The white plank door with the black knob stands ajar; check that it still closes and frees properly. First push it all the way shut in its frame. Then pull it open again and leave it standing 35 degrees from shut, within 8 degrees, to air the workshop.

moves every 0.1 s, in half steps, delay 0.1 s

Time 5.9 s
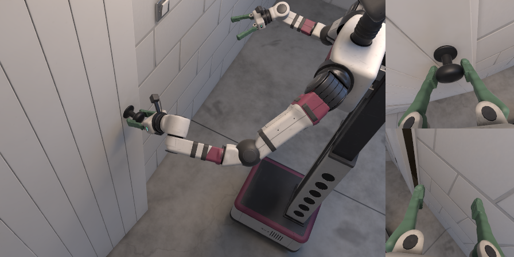C555 R566774577409540487483495598100e669761558 L464767444432553550564510576047e559742393

L439502543495482503500
L442502537493482504500
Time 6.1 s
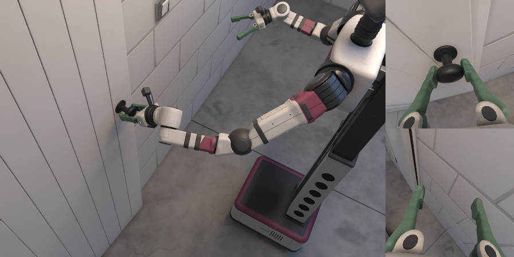C555 R566774577409540487483495598100e669761559 L457767450429553546560511579047e554741403

L454502529492484502500
L466502521494486501500
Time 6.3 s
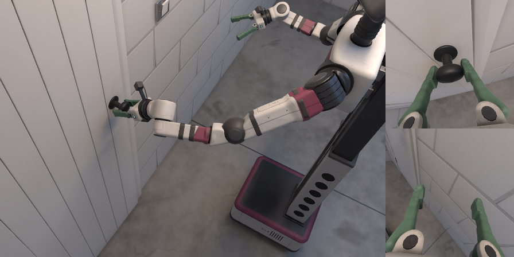C555 R566774577409540487483495598100e669761558 L451767454427554542555512582047e549737411

L478502513494488501500
L486502507494490501500
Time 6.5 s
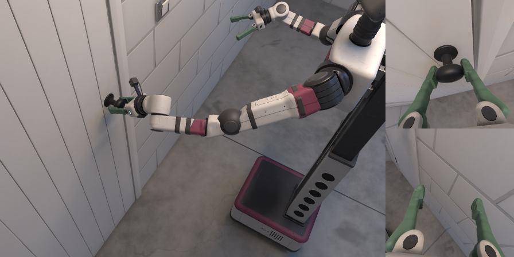C555 R565774577409540487483495598100e669761559 L447767456426555538553513584047e546734417

L491502504496490502500
L491502504
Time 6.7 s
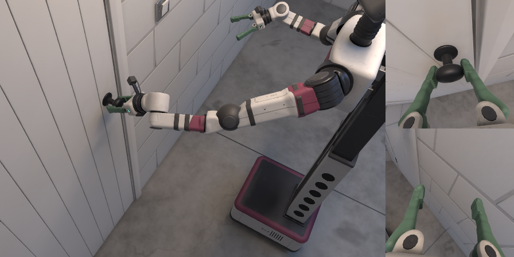C555 R566774576409540487483495598100e669761559 L446767457425555537552514585047e545731420

L489502505496492502500
hold
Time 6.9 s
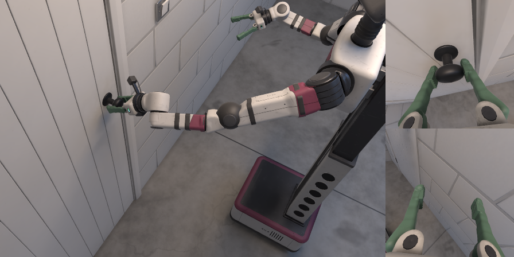C555 R566773576409540486483495598100e669761559 L446767457425555536551514585047e544731421

L491502504498494501500
hold
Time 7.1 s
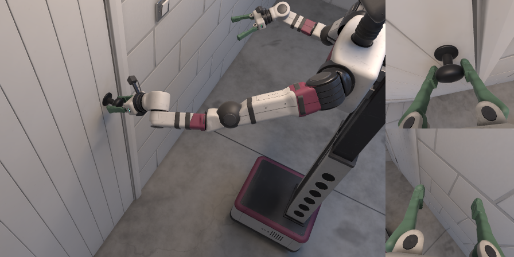C555 R566773576409540486483495598100e669761559 L446767457424555535550515585047e544730421

hold
L498502501500498500500
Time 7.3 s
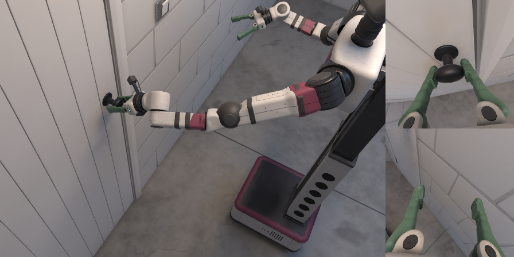C555 R566773576409540487483495598100e669761559 L446767457424555535550515585047e544730421

L510502493503502501500
L532500480504510503500
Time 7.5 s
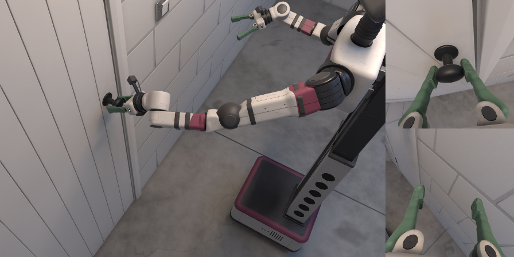C555 R566774577409540487483495598100e669761559 L446767456424555535550515586047e544731421

L558500463505516502500
L577500449506524499500
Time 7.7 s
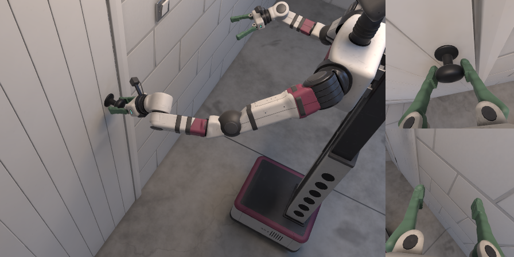C555 R565774577409540487483495598100e669761559 L449767455424554537551515584047e547735416

L586500438506526499500
L582500436505524497500
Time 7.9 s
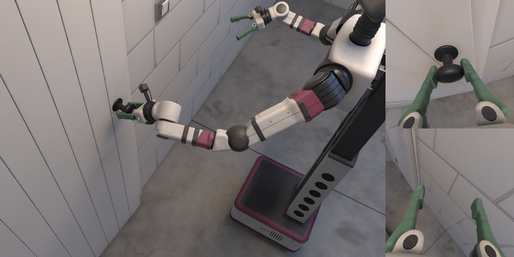C555 R566774577409540486483495598100e669761558 L461767446427552545559515579047e556742399

L576500436505522496500
L568500438504520494500
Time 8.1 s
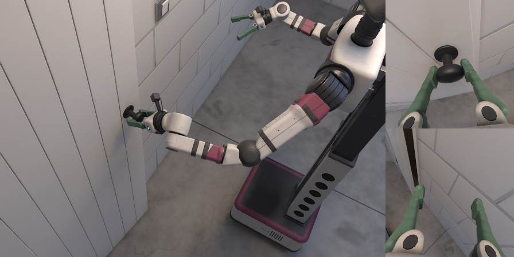C555 R566774576409540486483495598100e669761558 L468767441430552549564514576047e559743393

L565500437503520492500
L563500434500520491500
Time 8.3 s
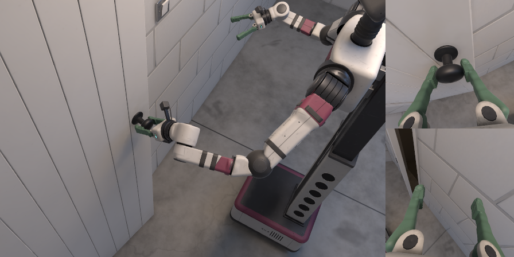C555 R566774577409540486483495598100e668761558 L476767434434553553568514572047e566742383

L563500429498520492500
L563500425498520492500
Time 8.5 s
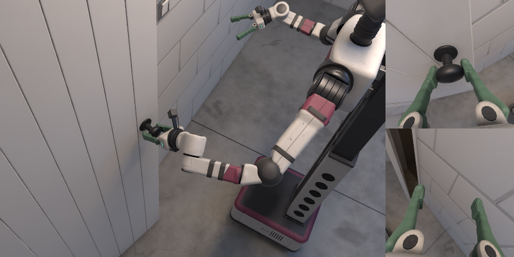C555 R566774577409540486483495598100e669761559 L483767426438555557573514567047e571739375

L561500424496518491500
L558500423496516491500
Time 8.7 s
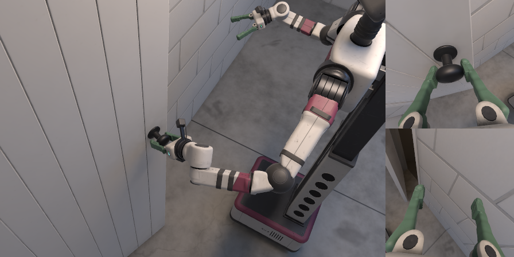C555 R566774577409540486483495598100e669761559 L491767418443556560578513561047e577735368

L555498422496516491500
L552498419494514492500
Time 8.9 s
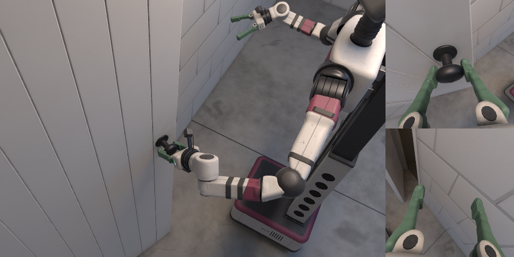C555 R566774577409540486483495598100e669761559 L497768409448559562582513556047e582729362

L549498418494514492500
L546498415494512492500
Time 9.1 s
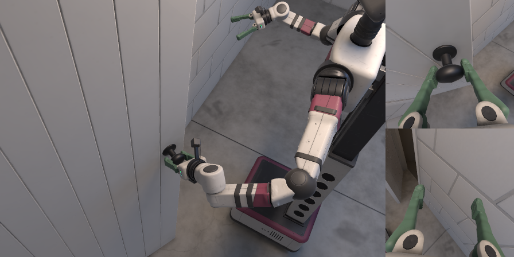C555 R566774577409540486483495598100e669761559 L505768398454562564586513549047e588719356

L545498414493512495500
L538496419494508496500
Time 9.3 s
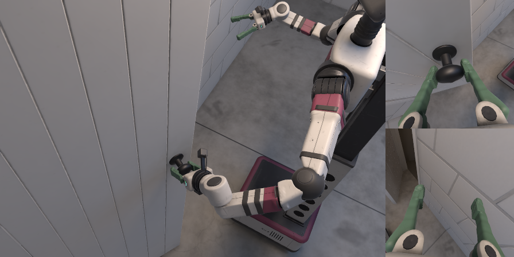C555 R566774577409540486483495598100e669761559 L509768390458563565588514545047e590716355

L529496428495504498500
L520496446496500500500
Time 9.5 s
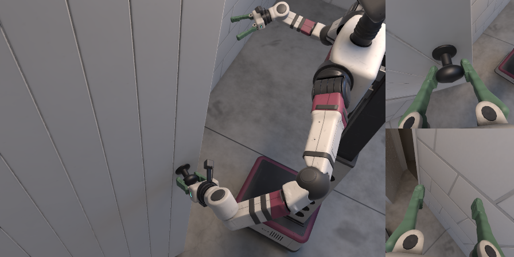C555 R566774576409540486483495598100e669761559 L514768381461565566591514540047e591712354

L514496460496498502500
L505496478
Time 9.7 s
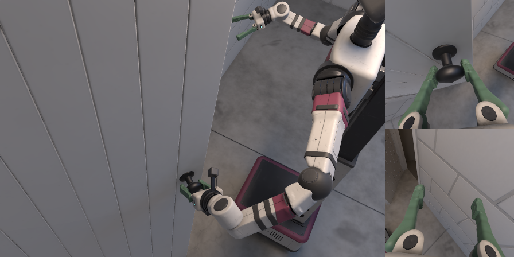C555 R566773576409540486483495598100e669761559 L516768376463566565592515538047e592711353

hold
hold
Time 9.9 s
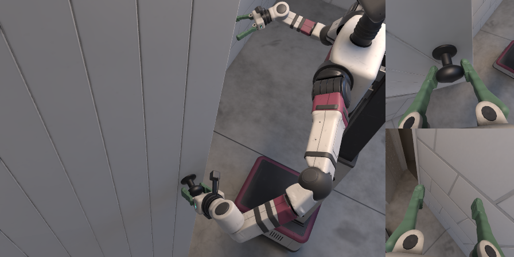C555 R566774576409540487483495598100e669761559 L517768374463566565592515537047e593711353

hold
L498494496498494501540
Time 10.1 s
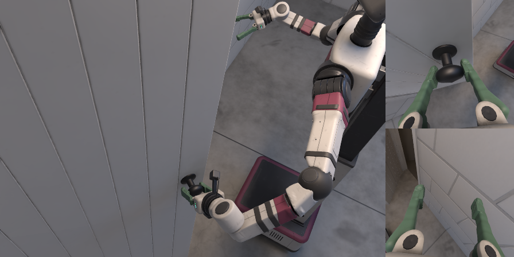C555 R566774576409540487483495598100e669761559 L517768374463566565592515537047e593711353

L499494494498494501540
L499494494500496500540
